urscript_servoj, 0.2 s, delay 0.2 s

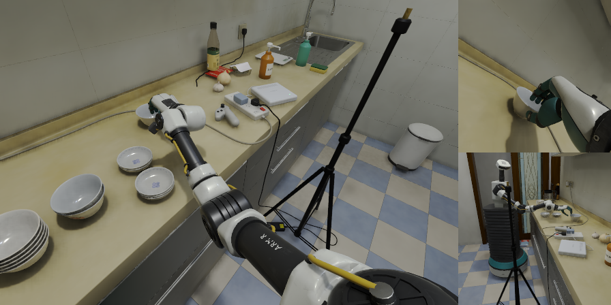R joints 54 9 60 21 -34 -14, 801 -294 938, 63 4 -78, 78 5 63, 24, tips 15 27 125, 21 65 126, 4 66 125, -13 67 121, -27 68 109. Torso joints 277. Base. Head -38 37. Camera 107 -57 1383, 57 -49 -66, -61 -79 6
servoj([0.9460, 0.1548, 1.0405, 0.3653, -0.5895, -0.2506])
rq_move(192)
set_thumb([0.015, 0.027, 0.125])
set_index([0.021, 0.065, 0.126])
set_middle([0.004, 0.066, 0.125])
set_ring([-0.013, 0.067, 0.121])
set_little([-0.027, 0.068, 0.109])
set_torso([0.277])
set_base([0.000, 0.000, 0.0000])
set_head([-0.6609, 0.6444])

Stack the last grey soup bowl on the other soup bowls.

servoj([0.9615, 0.1509, 0.9594, 0.3981, -0.5276, -0.2965])
rq_move(234)
set_thumb([0.015, 0.035, 0.125])
set_index([0.021, 0.054, 0.126])
set_middle([0.004, 0.058, 0.125])
set_ring([-0.013, 0.059, 0.121])
set_little([-0.027, 0.061, 0.109])
set_base([0.000, 0.000, -0.0001])
